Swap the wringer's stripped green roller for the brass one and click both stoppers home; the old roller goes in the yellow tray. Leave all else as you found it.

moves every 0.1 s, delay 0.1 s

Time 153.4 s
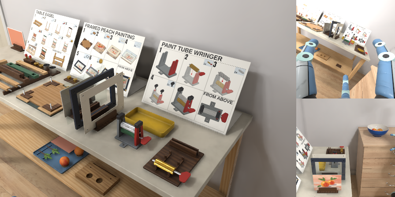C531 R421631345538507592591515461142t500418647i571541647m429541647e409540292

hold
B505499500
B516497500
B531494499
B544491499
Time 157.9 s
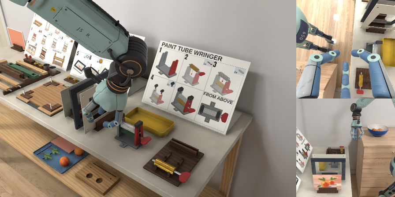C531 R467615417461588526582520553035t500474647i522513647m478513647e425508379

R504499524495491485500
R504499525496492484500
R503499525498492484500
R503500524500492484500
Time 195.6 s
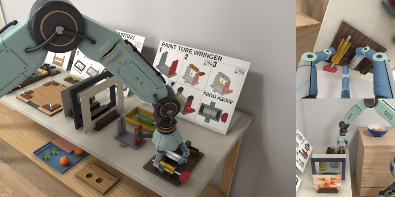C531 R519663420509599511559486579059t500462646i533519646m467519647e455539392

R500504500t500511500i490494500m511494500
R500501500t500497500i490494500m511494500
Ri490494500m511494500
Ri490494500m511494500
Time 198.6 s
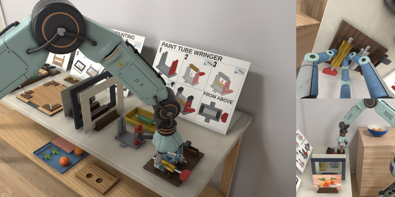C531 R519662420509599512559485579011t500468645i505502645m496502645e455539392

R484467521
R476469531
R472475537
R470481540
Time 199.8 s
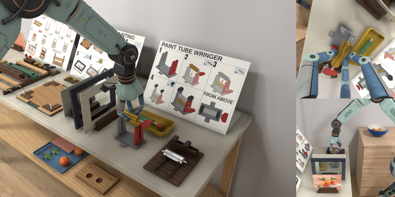C531 R488643461510599511559485579011t500469645i505502645m496502645e433526407

R500503500
hold
R500500499
hold
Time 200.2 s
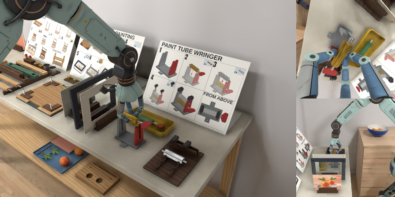C531 R487645462510599511559485579011t500469645i505502645m496502645e433527408

hold
hold
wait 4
R499501500499500499500
R499503500498501498500
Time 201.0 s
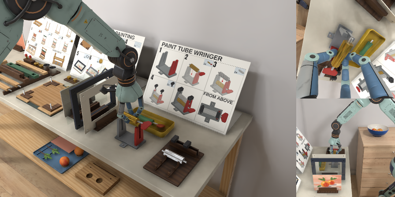C531 R488645462510599511559485579011t500469645i505502645m496502645e433527408

R499505500498501498500
R500507500
R500507500
R500505500
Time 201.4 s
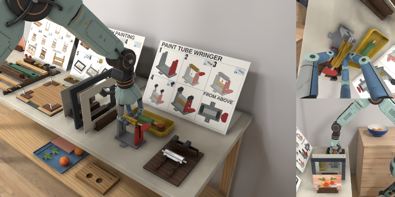C531 R487648462512599509559486579011t500469645i505502645m496502645e433528409

hold
R500500500
hold
hold
R500507500
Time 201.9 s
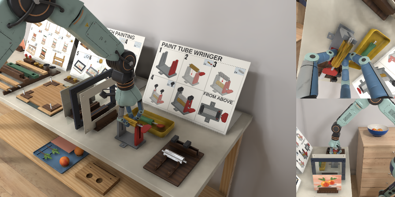C531 R487649462512599509559486579011t500469645i505502645m496502645e434529410

R500515500
R500522500
R500525500
R500521500
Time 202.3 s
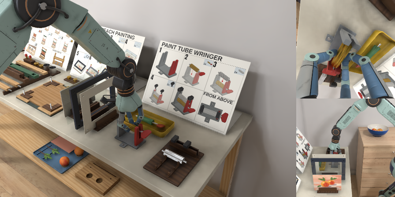C531 R487657462512599509559486579011t500469645i505502645m496502645e436532412

R499515499t500528487i470483471m531483470
R499508499t500510497i488493492m512493492
R500503500t500499500i501500500m499500500
R500500500t500497500i502501500m498501500
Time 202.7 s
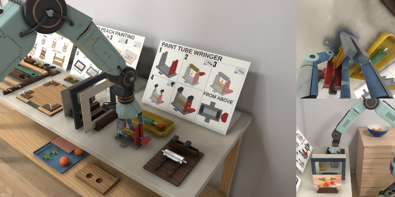C531 R487663462512599509559486579013t500468646i506502645m495502646e438536414

Rt500496500i504502500m496502500
Rt500483500i523513500m477513500
Ri526516500m471517499
Rt500492501i520513501m478513500
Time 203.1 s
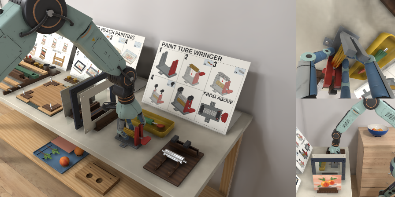C531 R487663462512599509559486579040t500456646i518509646m483510647e438536414

Rt500503500i509506500m491506500
Rt500508500
Rt500509500i501500500
Rt500508500
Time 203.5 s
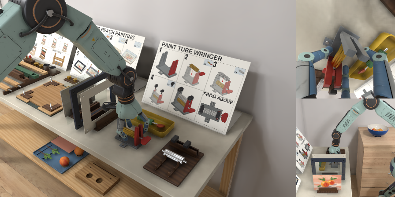C531 R487663462512599509559486579062t500457646i532519646m468519646e438536414

hold
R500499500
R500492500
R500483500
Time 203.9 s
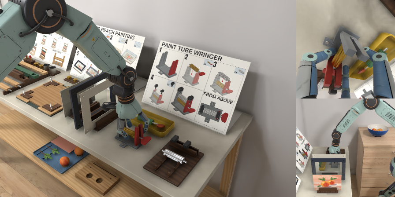C531 R487662462512599509559486579058t500463646i532518646m468519646e438536414

R500472500
R500464500t500499500i501501500m499500500
R500465500
R503473498
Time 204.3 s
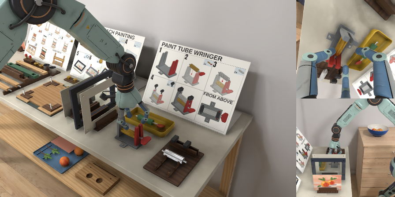C531 R487651462512599509559485579058t500463646i532518646m468519646e435530410

R515484489
R528493480501500501500
R536501474
R539505471
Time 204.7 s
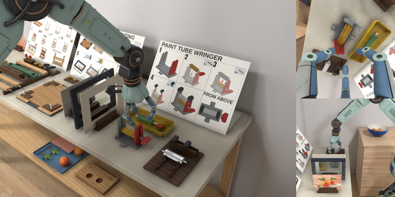C531 R496643456511599510559485579060t500462646i533519646m467519646e435527406

R539509471500499501500
R539512471
R540514471501500500500
R538515472501500500500
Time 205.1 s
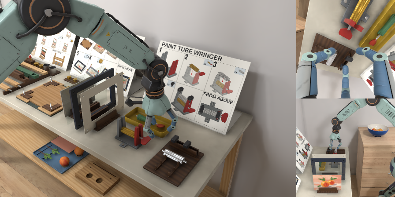C531 R511647445510599510559486580060t500462646i533519646m467519646e445533401

R533517475
R526518480500500500500
R515516489
R507513496
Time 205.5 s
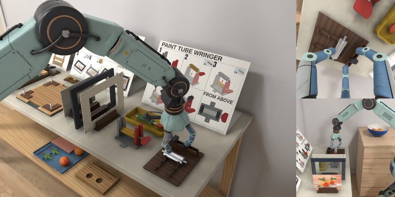C531 R526655433509599511559486579060t500462646i533519646m467519646e455542397

R502508499
R500503500
hold
hold
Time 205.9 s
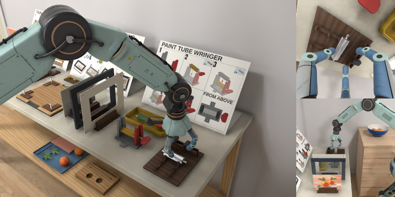C531 R527658433509599511559485579060t500462646i533519646m467519646e457545397

hold
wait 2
R499508500
R498515500500499501500
R499515501
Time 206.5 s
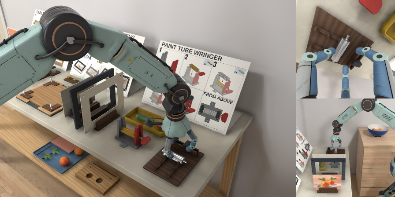C531 R527661433509599511559486580060t500462646i533519646m467519646e457545397

R500512501501500500500t500505500i495497500m505497500
R500509500t500511500i490494500m510494500
R500504499t500511500i490494500m510494500
R500501500t500497500i490494500m510494500
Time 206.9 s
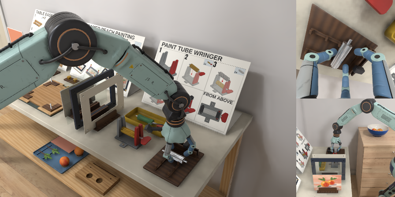C531 R526665433508599512559485580047t500468647i527516646m473515646e459549398

Ri490494500m510494500
Ri490494500m510494500
Rt500501500i495497500m505497500
Rt500513497i490495494m510495494
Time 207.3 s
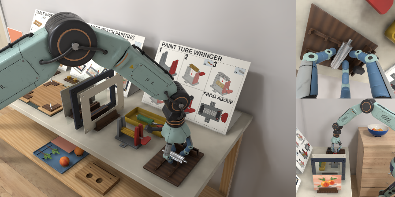C531 R527665433508599512559485580032t500464646i516509647m484508647e459549398

Rt500504500i496498500m504498500
Rt500499500
Rm495503502
Ri497498501
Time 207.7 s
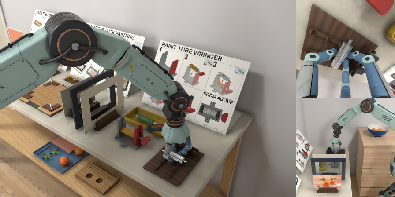C531 R526665433508599512559485580023t500467646i511507646m489506646e459549398

Ri496497500
Ri495497499
Ri495497499
Rt500506499i492495496m507496497
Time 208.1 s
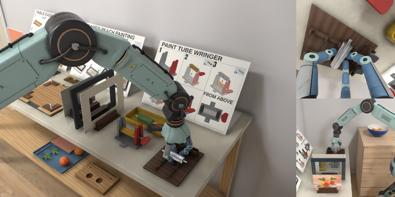C531 R527665433508599512559485580024t500466646i507505647m485509646e459549398

Rt500521493i477486482m523486485
Rt500533484i467480464m535480469
Rt500536480i466479459m533481466
Rt500536480i466479460m533482468
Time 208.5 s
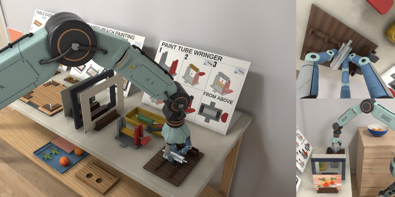C531 R526666433508599512558485580012t500470646i502503644m492503642e459549398

hold
Rt500535481m532482469
hold
R501498500
R500490500
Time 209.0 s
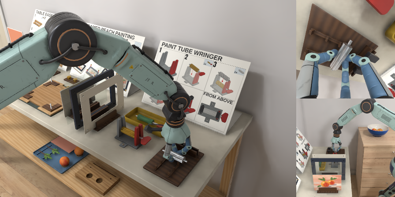C531 R526666433508599512558485580011t500470645i502503644m493503642e459549398

R499481502
R490473508
R479468515
R470470521
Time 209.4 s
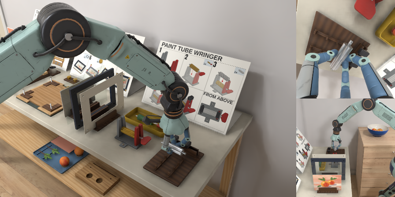C531 R524656435509599512558485580011t500470645i501503644m492503642e456544397

R464475526499500500500
R461480529
R459483531
R459487531
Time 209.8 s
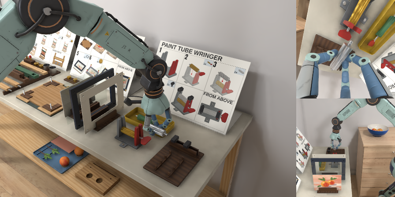C531 R508646447509599511558485580011t500470645i501503644m492503642e444532401

R459490531
R463494527
R469498523500500500500
R480505515
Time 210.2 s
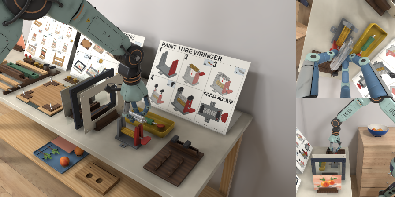C531 R492642459509599511558485580011t500470645i501503644m492503642e435526406

R491509506
R498507501
R500503500
R500501500
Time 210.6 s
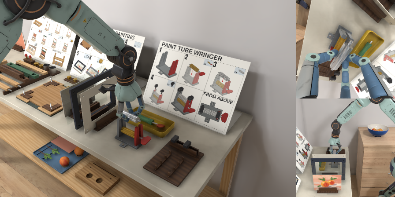C531 R487645463509599511558485580011t500470645i501503644m492503642e433526408

hold
hold
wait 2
R500503500501498501500
R499506500501497501500
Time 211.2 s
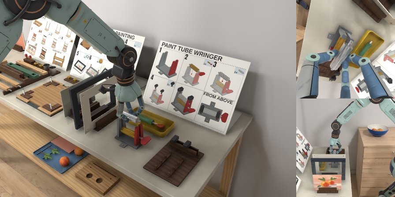C531 R487645463509599511558485580011t500470645i501503644m492503642e433527408

R499508500501498501500
R499508500
R500507500
R500505500
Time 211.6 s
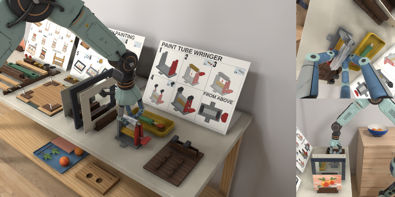C531 R486649463507599513556485581011t500470645i501503644m492503642e434528409

R500503500
hold
hold
hold
R500507500
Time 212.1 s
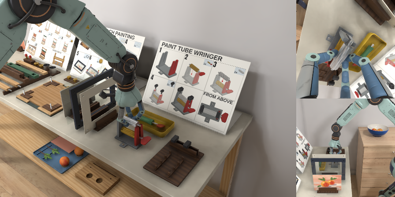C531 R486650463507599513556485581011t500470645i501503644m492503642e435529409

R500515500
R500517500
R500515500t500527487i472482472m526486478
R500509500t500510497i489493493m510495494
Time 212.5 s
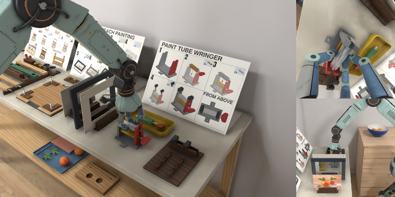C531 R486656462507599513556485581011t500470645i501503644m492503642e437532411

R500504500t500499500i501500500m499500500
Rt500497500i502501500m498501500
Rt500496500i504502500m497502500
Rt500485500i523512501m482511502
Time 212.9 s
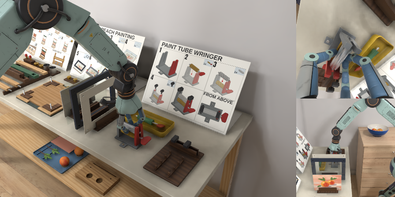C531 R486657463507599513556485581018t500467646i504505645m490505643e437533411

Rt500484500i528514501m481512503
Rt500493500i523512501m483510503
Rt500503501i512506501
Rt500509501m496503501
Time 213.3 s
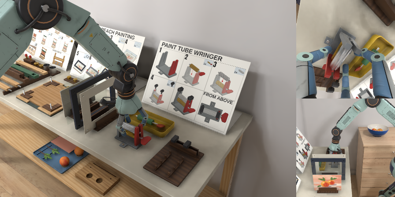C531 R486657462507599513556485581060t500454646i529518646m471516646e437533411

Rt500508501
Rt500505500m499501500
hold
R500499500m499500500
R500490500
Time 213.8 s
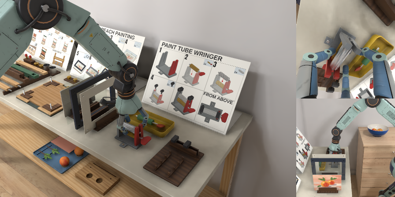C531 R486657462507599513556485581057t500463647i532519647m469518646e437533411

R500481500t500506500i495497500m505497500
R500473500t500504499i496497499m504498499
R503470499499500500500t500516495i481488493m519489493
R515477495498500501500t500505500i496497500m504498500
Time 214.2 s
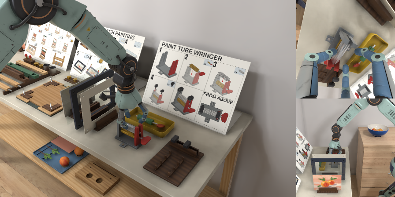C531 R486650463508599513556485581050t500467646i529517646m471517646e435529409

R529489489497500502500i499499502m501499502
R542498485496501503500i502501502m497501502
R549505482495502503500t500514495i482490492m518490492
R551509481495501503500t500502500i500500501m501500500
